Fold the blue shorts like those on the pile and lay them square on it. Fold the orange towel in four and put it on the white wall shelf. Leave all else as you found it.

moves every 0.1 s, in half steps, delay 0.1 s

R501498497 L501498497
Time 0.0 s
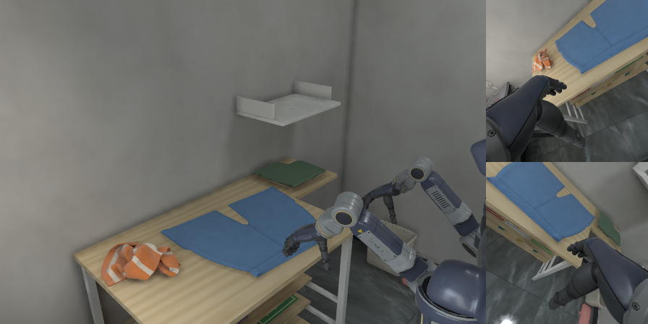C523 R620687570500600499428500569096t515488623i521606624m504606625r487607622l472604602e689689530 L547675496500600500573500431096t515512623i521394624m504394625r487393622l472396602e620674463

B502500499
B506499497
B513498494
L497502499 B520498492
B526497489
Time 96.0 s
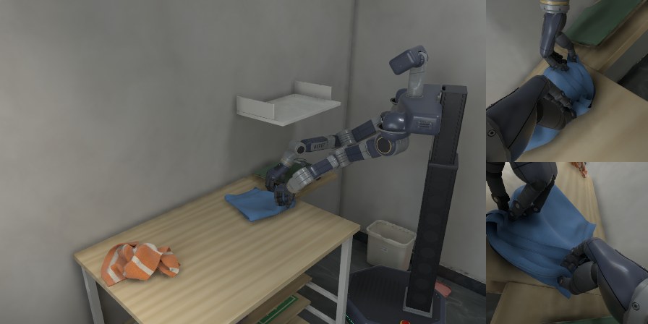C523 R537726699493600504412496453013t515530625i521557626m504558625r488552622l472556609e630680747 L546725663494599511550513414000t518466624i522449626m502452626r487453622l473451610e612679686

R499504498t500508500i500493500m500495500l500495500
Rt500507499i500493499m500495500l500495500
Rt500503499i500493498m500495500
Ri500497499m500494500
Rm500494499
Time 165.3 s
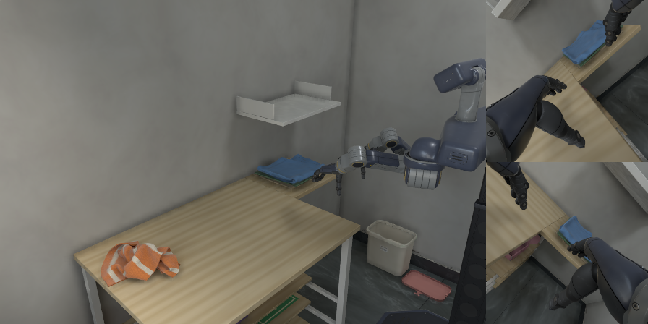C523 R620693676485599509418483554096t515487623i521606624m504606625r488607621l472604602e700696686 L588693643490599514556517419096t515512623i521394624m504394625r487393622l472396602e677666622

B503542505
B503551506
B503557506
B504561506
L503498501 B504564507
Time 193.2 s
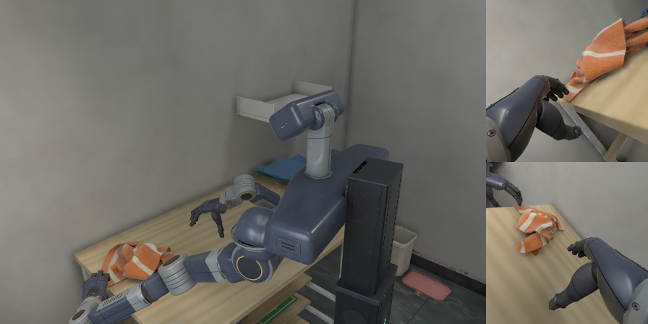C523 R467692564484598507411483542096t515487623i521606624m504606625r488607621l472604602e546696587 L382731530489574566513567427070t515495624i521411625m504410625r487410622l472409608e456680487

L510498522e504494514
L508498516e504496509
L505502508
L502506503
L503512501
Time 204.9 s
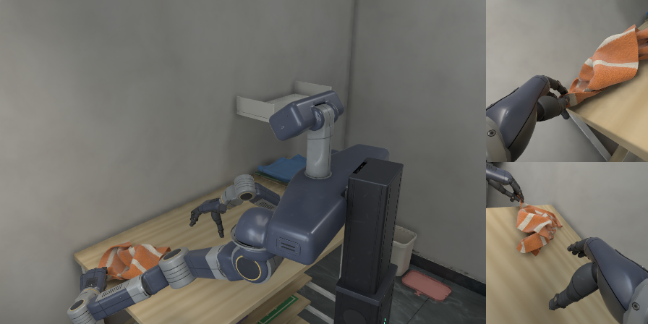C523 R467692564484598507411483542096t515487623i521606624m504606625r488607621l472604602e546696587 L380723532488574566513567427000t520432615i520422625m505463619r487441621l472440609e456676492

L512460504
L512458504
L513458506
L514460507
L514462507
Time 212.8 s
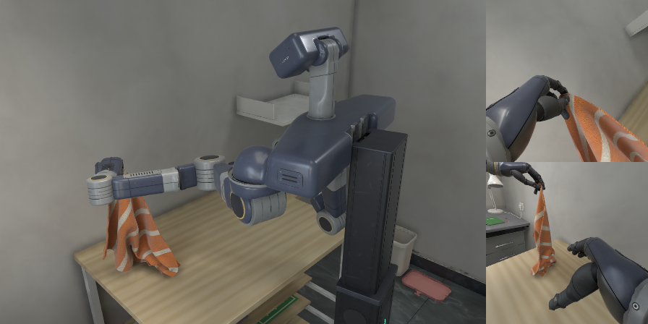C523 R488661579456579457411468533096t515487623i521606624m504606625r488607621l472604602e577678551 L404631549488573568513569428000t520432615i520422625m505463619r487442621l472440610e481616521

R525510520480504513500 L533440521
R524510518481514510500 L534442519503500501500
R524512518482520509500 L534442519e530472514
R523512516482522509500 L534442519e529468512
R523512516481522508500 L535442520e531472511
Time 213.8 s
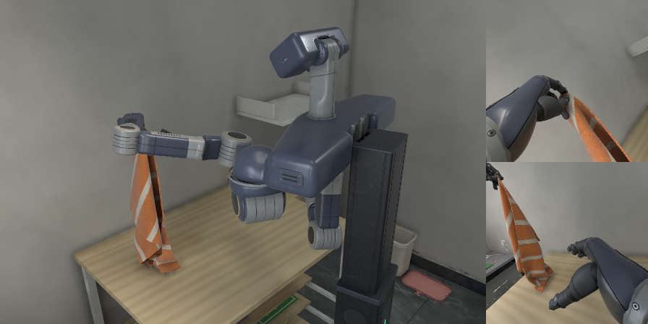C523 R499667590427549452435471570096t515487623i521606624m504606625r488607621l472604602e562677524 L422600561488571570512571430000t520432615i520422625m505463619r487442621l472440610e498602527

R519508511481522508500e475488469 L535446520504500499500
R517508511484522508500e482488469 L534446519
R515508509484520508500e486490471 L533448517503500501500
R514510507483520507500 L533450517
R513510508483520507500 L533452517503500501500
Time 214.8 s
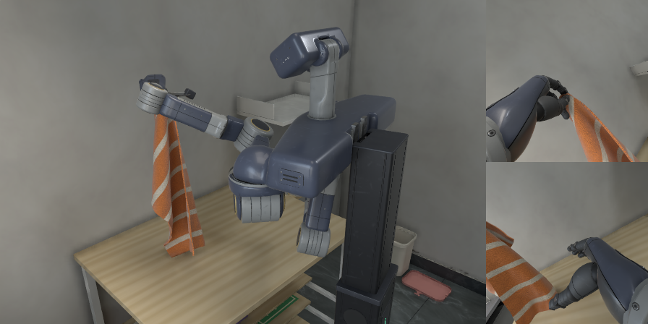C523 R506671596407525473470490595096t515487623i521606624m504606625r488607621l472604602e552670509 L439574572487568572512573433000t520432615i520422625m505463619r487442621l472440610e510595528

R507506500489514505500e498490479 L525464512e503504501
R508504502491514504500 L524468511e498510501
R504502499491512504500 L520472508
R503502498492508503500 L516478506503500501500
R502502496497504502500 L508488502
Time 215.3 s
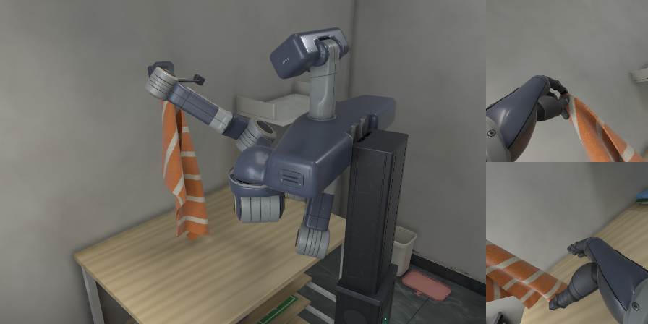C523 R507673597403518482481499598096t515487623i521606624m504606625r488607621l472604602e550667504 L444566576487567573512574434000t520432615i520422625m505463619r487442621l472440610e512595528

R502500499
hold
hold
L502498496
hold
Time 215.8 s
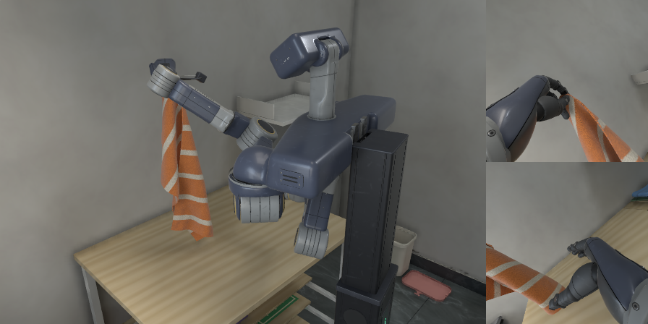C523 R507673597403517483483500598096t515487623i521606624m504606625r488607621l472604602e549667504 L445565577487567573512574434000t520432615i520422625m505463619r487442621l472440610e512595528

L503498493
hold
hold
hold
hold
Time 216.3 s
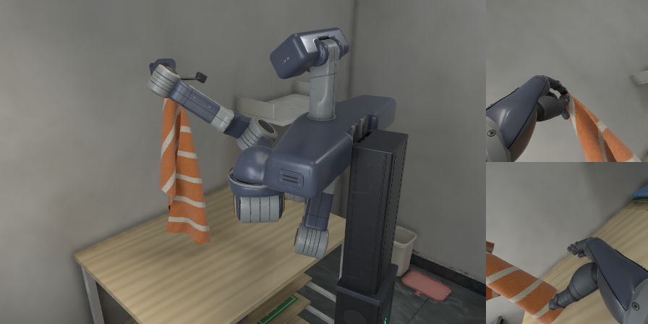C523 R507673597403517483482500598096t515487623i521606624m504606625r488607621l472604602e549667504 L445565576487567573512574434000t520432615i520422625m505463619r487442621l472440610e512595528

hold
hold
hold
hold
hold
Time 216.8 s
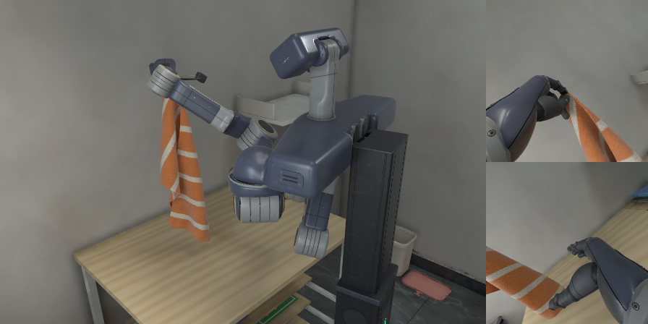C523 R507673597403517483482500598096t515487623i521606624m504606625r488607621l472604602e549667504 L445565576487567573512574434000t520432615i520422625m505463619r487442621l472440610e512595528

hold
hold
hold
hold
hold
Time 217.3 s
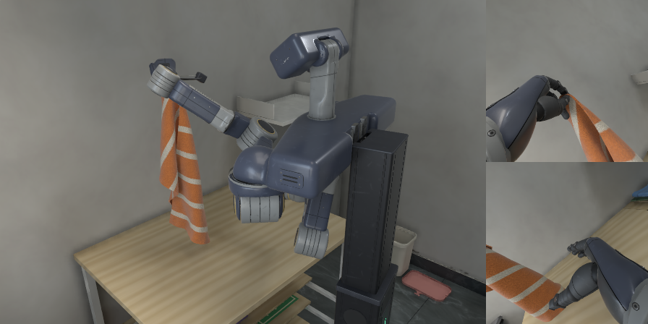C523 R507673597403517483482500598096t515487623i521606624m504606625r488607621l472604602e549667504 L445565576487567573512574434000t520432615i520422625m505463619r487442621l472440610e512595528

hold
hold
hold
hold
hold
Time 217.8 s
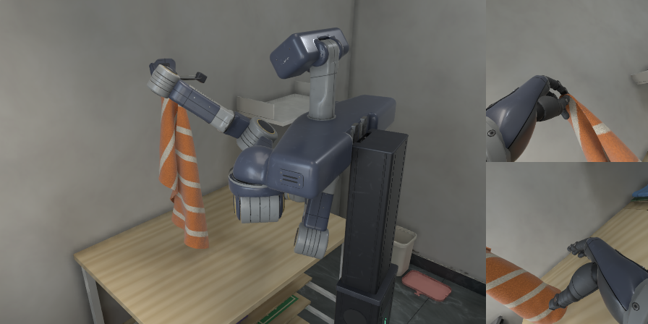C523 R507673597403517483482500598096t515487623i521606624m504606625r488607621l472604602e549667504 L445565576487567573512574434000t520432615i520422625m505463619r487442621l472440610e512595528

hold
hold
hold
hold
hold
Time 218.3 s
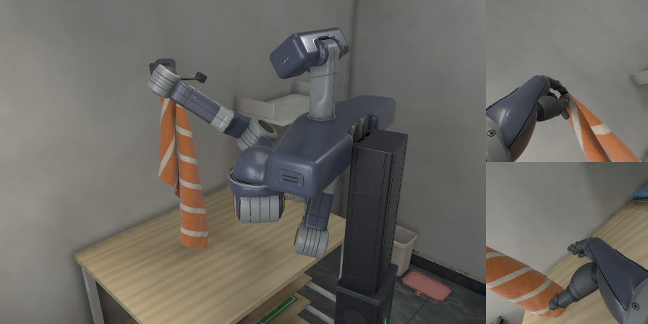C523 R507673597403517483482500598096t515487623i521606624m504606625r488607621l472604602e549667504 L445565576487567573512574434000t520432615i520422625m505463619r487442621l472440610e512595528

hold
hold
hold
hold
hold
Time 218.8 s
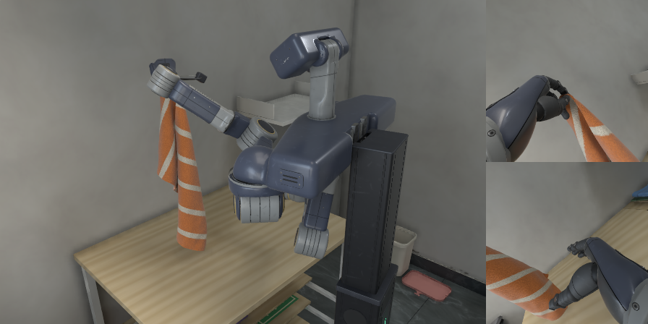C523 R507673597403517483482500598096t515487623i521606624m504606625r488607621l472604602e549667504 L445565576487567573512574434000t520432615i520422625m505463619r487442621l472440610e512595528

hold
hold
hold
hold
hold
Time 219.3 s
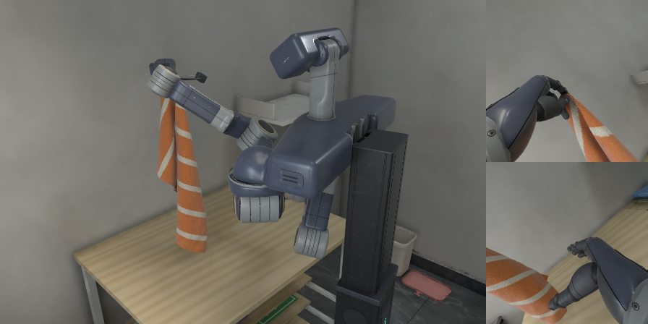C523 R507673597403517483482500598096t515487623i521606624m504606625r488607621l472604602e549667504 L445565576487567573512574434000t520432615i520422625m505463619r487442621l472440610e512595528

hold
hold
hold
hold
hold
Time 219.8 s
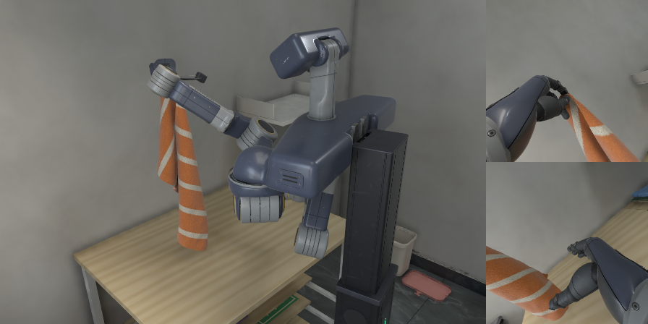C523 R507673597403517483482500598096t515487623i521606624m504606625r488607621l472604602e549667504 L445565576487567573512574434000t520432615i520422625m505463619r487442621l472440610e512595528

hold
hold
hold
hold
hold
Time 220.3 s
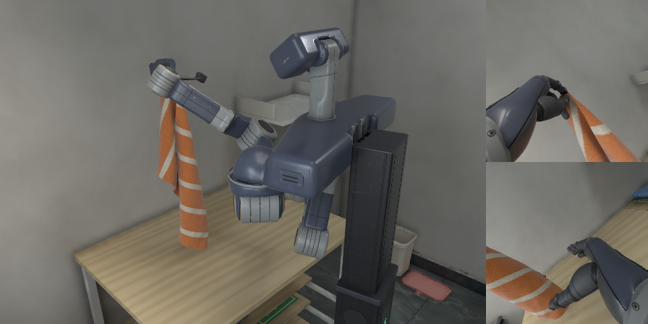C523 R507673597403517483482500598096t515487623i521606624m504606625r488607621l472604602e549667504 L445565576487567573512574434000t520432615i520422625m505463619r487442621l472440610e512595528

hold
hold
hold
hold
hold
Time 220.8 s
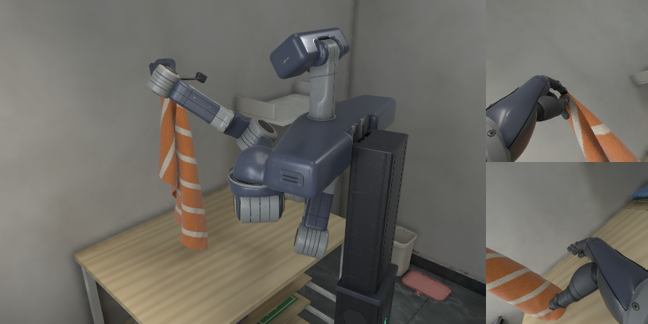C523 R507673597403517483482500598096t515487623i521606624m504606625r488607621l472604602e549667504 L445565576487567573512574434000t520432615i520422625m505463619r487442621l472440610e512595528

hold
hold
hold
hold
hold
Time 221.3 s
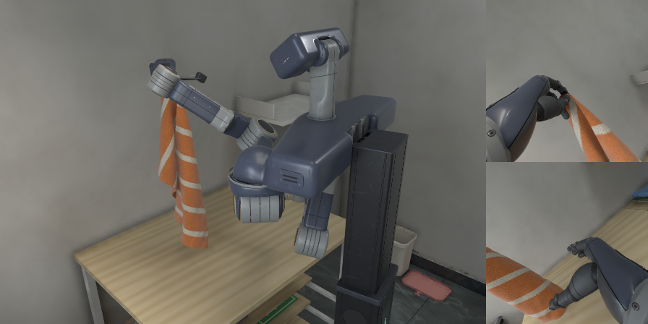C523 R507673597403517483482500598096t515487623i521606624m504606625r488607621l472604602e549667504 L445565576487567573512574434000t520432615i520422625m505463619r487442621l472440610e512595528

hold
hold
hold
hold
hold
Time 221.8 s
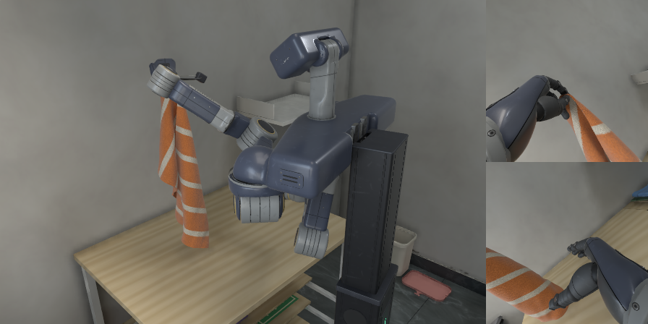C523 R507673597403517483482500598096t515487623i521606624m504606625r488607621l472604602e549667504 L445565576487567573512574434000t520432615i520422625m505463619r487442621l472440610e512595528

hold
hold
hold
hold
hold
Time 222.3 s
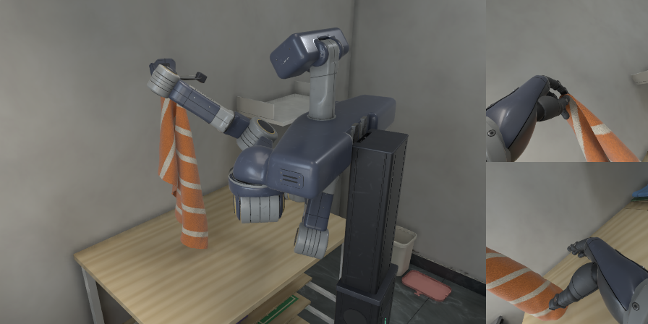C523 R507673597403517483482500598096t515487623i521606624m504606625r488607621l472604602e549667504 L445565576487567573512574434000t520432615i520422625m505463619r487442621l472440610e512595528

hold
hold
hold
hold
hold
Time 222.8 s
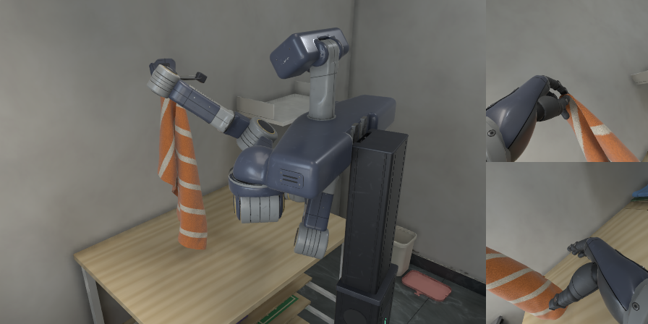C523 R507673597403517483482500598096t515487623i521606624m504606625r488607621l472604602e549667504 L445565576487567573512574434000t520432615i520422625m505463619r487442621l472440609e512595528

hold
hold
hold
hold
hold
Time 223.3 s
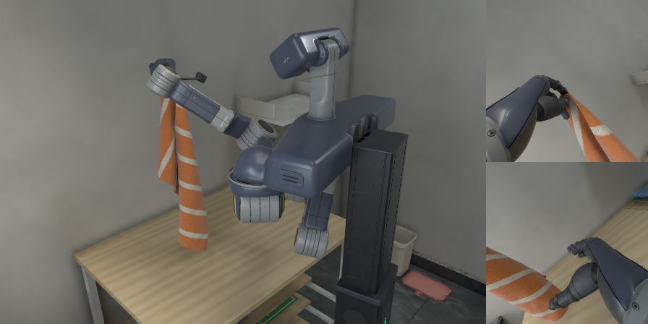C523 R507673597403517483482500598096t515487623i521606624m504606625r488607621l472604602e549667504 L445565576487567573512574434000t520432615i520422625m505463619r487442621l472440610e512595528

hold
hold
hold
hold
hold
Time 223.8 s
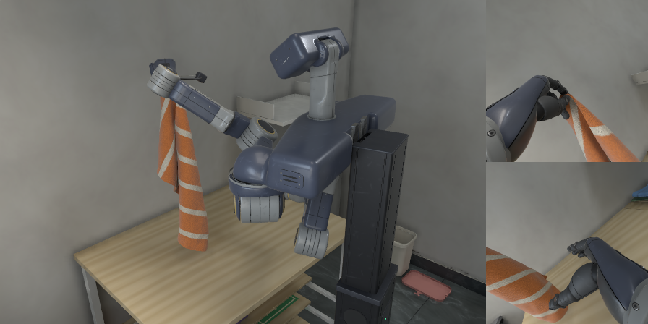C523 R507673597403517483482500598096t515487623i521606624m504606625r488607621l472604602e549667504 L445565576487567573512574434000t520432615i520422625m505463619r487442621l472440610e512595528

hold
hold
hold
hold
hold
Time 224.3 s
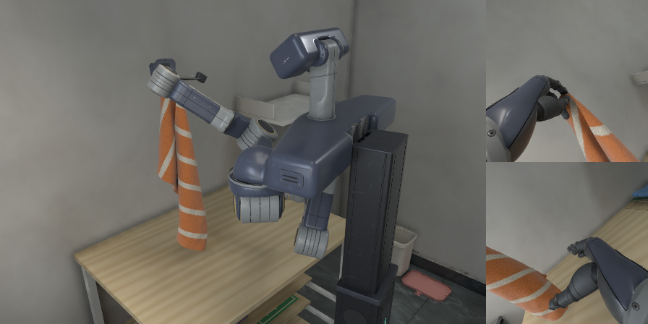C523 R507673597403517483482500598096t515487623i521606624m504606625r488607621l472604602e549667504 L445565576487567573512574434000t520432615i520422625m505463619r487442621l472440610e512595528

hold
hold
hold
hold
hold
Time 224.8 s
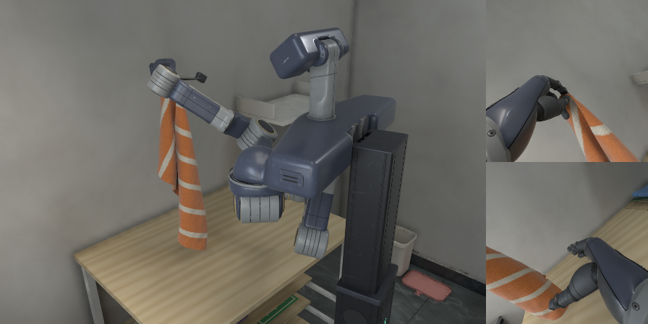C523 R507673597403517483482500598096t515487623i521606624m504606625r488607621l472604602e549667504 L445565576487567573512574434000t520432615i520422625m505463619r487442621l472440610e512595528

hold
hold
hold
hold
hold
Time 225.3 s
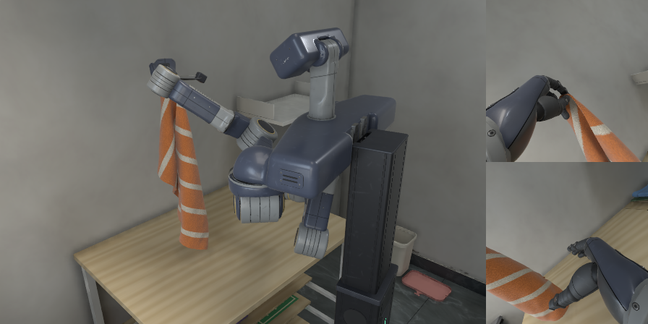C523 R507673597403517483482500598096t515487623i521606624m504606625r488607621l472604602e549667504 L445565576487567573512574434000t520432615i520422625m505463619r487442621l472440610e512595528

hold
hold
hold
hold
hold
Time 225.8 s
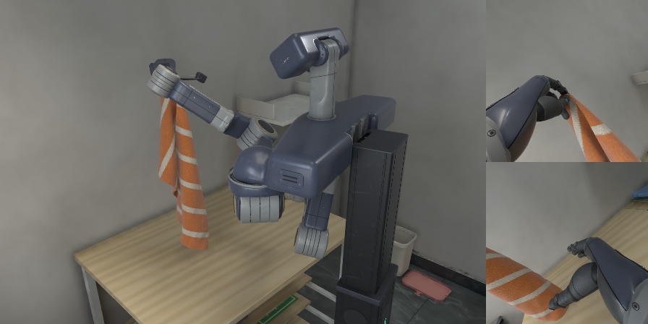C523 R507673597403517483482500598096t515487623i521606624m504606625r488607621l472604602e549667504 L445565576487567573512574434000t520432615i520422625m505463619r487442621l472440610e512595528

hold
hold
hold
hold
hold
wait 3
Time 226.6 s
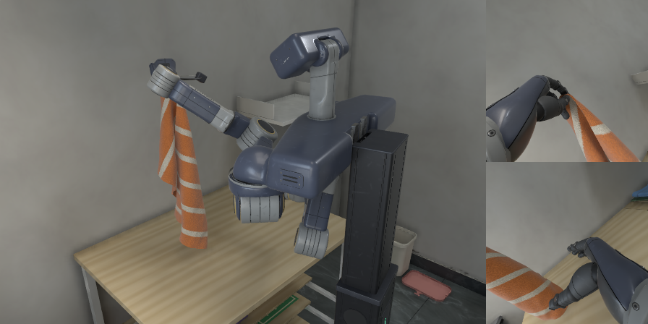C523 R507673597403517483482500598096t515487623i521606624m504606625r488607621l472604602e549667504 L445565576487567573512574434000t520432615i520422625m505463619r487442621l472440610e512595528

hold
hold
hold
hold
hold
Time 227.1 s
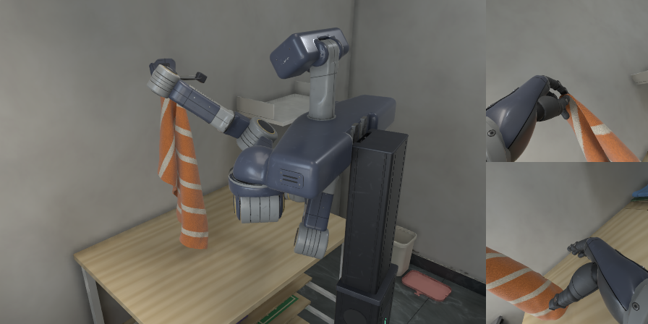C523 R507673597403517483482500598096t515487623i521606624m504606625r488607621l472604602e549667504 L445565576487567573512574434000t520432615i520422625m505463619r487442621l472440610e512595528

hold
hold
hold
hold
hold
